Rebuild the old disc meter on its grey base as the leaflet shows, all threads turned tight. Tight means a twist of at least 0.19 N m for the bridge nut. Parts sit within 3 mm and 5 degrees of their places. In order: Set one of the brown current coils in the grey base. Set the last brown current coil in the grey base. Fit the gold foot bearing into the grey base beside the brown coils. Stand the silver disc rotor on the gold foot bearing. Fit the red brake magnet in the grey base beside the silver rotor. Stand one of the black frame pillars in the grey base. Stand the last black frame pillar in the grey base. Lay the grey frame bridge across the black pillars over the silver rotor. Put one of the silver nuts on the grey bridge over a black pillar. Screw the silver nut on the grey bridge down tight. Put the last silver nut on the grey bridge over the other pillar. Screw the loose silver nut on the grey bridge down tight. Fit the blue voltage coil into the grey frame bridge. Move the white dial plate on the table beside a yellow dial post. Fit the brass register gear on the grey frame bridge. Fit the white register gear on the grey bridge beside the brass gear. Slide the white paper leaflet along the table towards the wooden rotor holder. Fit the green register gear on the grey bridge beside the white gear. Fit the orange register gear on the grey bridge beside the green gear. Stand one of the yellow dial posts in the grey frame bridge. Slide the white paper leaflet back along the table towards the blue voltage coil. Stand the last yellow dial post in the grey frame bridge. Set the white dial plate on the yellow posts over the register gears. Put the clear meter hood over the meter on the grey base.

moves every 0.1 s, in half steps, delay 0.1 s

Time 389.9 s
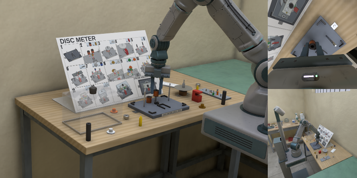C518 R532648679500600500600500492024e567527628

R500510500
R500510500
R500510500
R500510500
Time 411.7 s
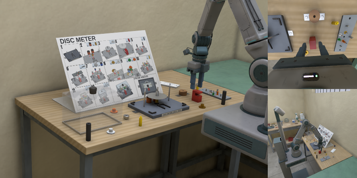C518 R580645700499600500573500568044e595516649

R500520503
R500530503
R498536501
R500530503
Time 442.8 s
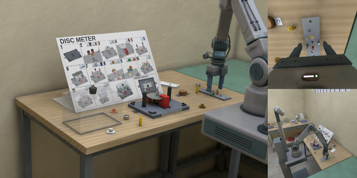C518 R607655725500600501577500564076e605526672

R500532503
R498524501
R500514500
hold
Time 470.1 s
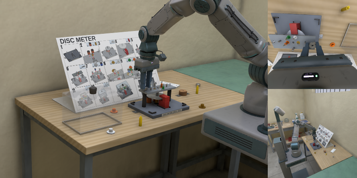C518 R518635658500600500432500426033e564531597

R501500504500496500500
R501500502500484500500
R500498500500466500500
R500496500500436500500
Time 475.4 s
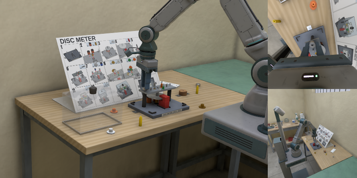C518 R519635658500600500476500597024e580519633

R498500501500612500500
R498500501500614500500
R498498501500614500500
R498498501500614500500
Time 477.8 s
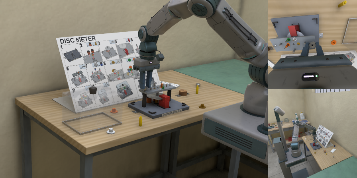C518 R519635658501600499424500435024e561534595

hold
R500500500500500500500
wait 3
R500500500500498500510
R500500500500498500507
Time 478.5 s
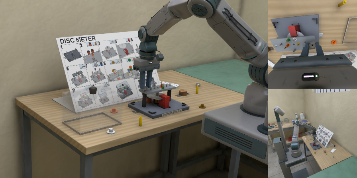C518 R519635658501600500424500436026e562534595

hold
R501498502501488502500
R501496502503472503500
R501494502501442502500
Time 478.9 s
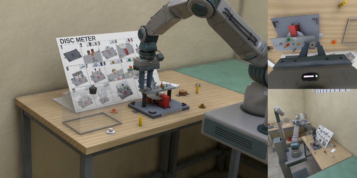C518 R519635658500600500428500431031e563533596

R501496502500414500500
R498498501500396500500
R500500500500392500500
R502498499500390500500
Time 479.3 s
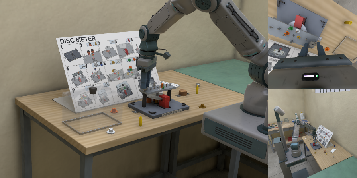C518 R519634658499600500481500402031e567527603

R502500499499390498500
R500500500499392498500
R500500500500392500500e513486531
R500500500500392500500
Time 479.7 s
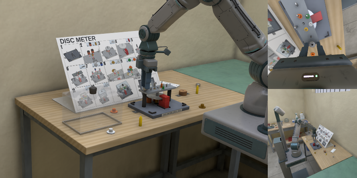C518 R519634658500600499555500416031e570523610

R502500499500390500500
R501500502500390500500
R501498502500392500500
R500500500499392498500
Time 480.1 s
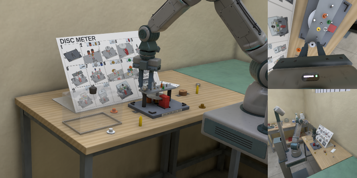C518 R519634658500600499598500479031e573521617

R499500498499392498500
R500500500500390500500
R500498500500390500500e512494524
R502500499500392500500
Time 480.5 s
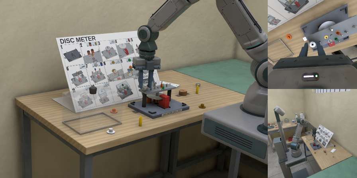C518 R519634658501600500584500554031e576519623

R500500500500392500500
R501500502500392500500
R501500502500392500500
R500500500500392500500
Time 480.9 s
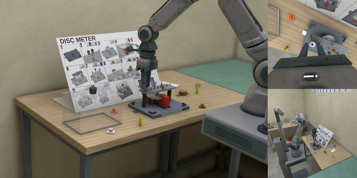C518 R519634658501600500523499597031e579519629

R500500500500390500500
R500500500500390500500
R500500500499392498500e509500521
R500500500499392498500
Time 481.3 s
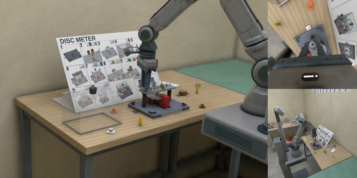C518 R519634658500600501448499585031e581518635

R502500499500392500500
R500500500500392500500
R500500500500392500500
R500502500500404500500
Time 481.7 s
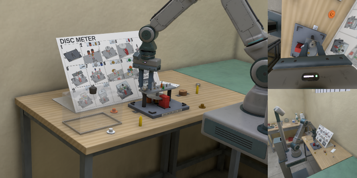C518 R519634658500600501403500525031e583519640

R500502500498422501500
R500502500498454501500
R500502500500482500500
hold
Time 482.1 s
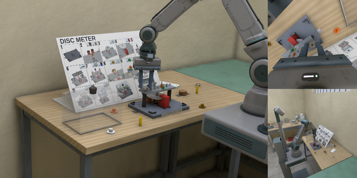C518 R519635659499600501402500479031e585519644

R502500499500500500486
hold
hold
hold
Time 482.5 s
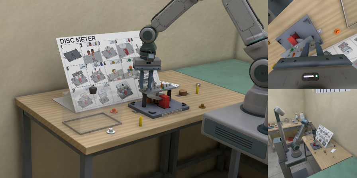C518 R519635658500600501402500478024e585519644

R500498500500502500492
R500498500500512500500
R500498500500528500500
R500498500500558500500
R500498500500588500500
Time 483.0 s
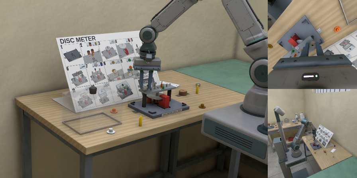C518 R519635658500600501400500499024e584519642

R500498500500604500500
R501498502502608499500
R501498502502610499500e485498463
R501498502500610500500
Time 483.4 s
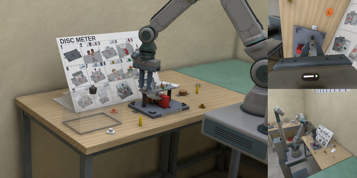C518 R519635658500600501427500568024e581519636

R503498500500610500500
R503498500500610500500
R503498500502610499500
R503498500502610499500
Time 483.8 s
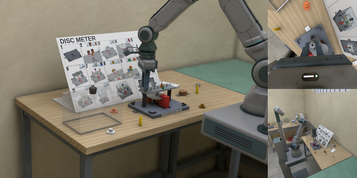C518 R518635658500600500496500600024e579519630

R503498500500610500500
R502498499500608500500
R502498499500608500500
R502498499500610500500e485506466
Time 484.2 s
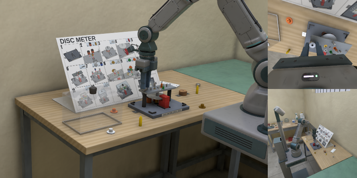C518 R519635659501600500567500574024e576520625

R502498499500610500500
R502498499500610500500
R502498499500610500500
R502498499500610500500
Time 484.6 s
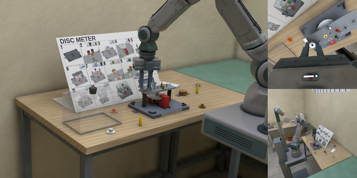C518 R519635659500600499600500505024e573521618

R500498497500608500500
R499498498500608500500
R499498498500610500500
R499498498500610500500e484516459
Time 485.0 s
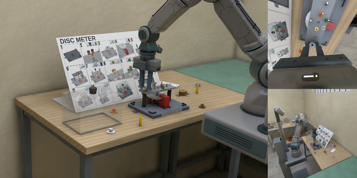C518 R519635658500600499574499433024e570523612

R499498498501610502500
R497498500501610502500
R498496501501610502500
R498496501501610502500
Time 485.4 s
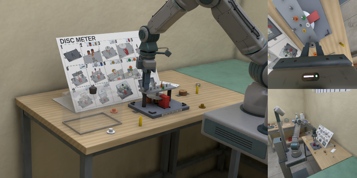C518 R519635658500600499506499400024e567527604

R498496501501610502500
R498496501501608502500
R497496503501594502500
R497496503501578502500e481530464
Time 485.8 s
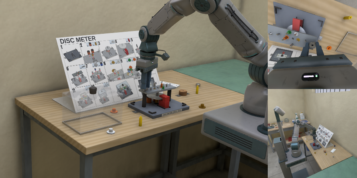C518 R519635658500600500437500423023e563532597

R497496503501548502500
hold
hold
R500500500500500500500
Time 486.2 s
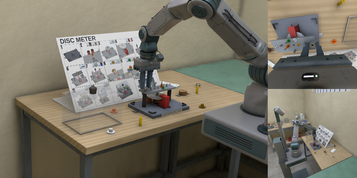C518 R519635658500600500422500438023e561535594

hold
hold
hold
R501500502500498500510
R501500502500500500507
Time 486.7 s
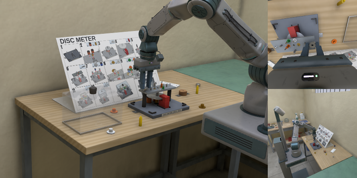C518 R519635658500600500421500438024e561535594

R501500502500500500500
R501498502500490500500
R500496503502476499500
R500496503502452499500
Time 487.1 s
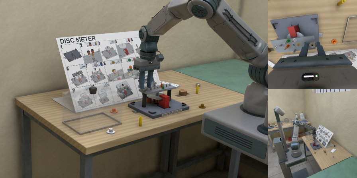C518 R519635658499600500424500435030e562534594

R500500503500426500500
R500502500500408500500
R500504500500404500500
R502504499500402500500
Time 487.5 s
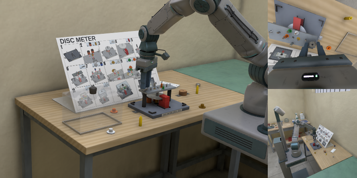C518 R519635658499600500468500405030e565529600

R500504500500402500500
R500502500500402500500e512484529
R500502500500404500500
R500502500500404500500
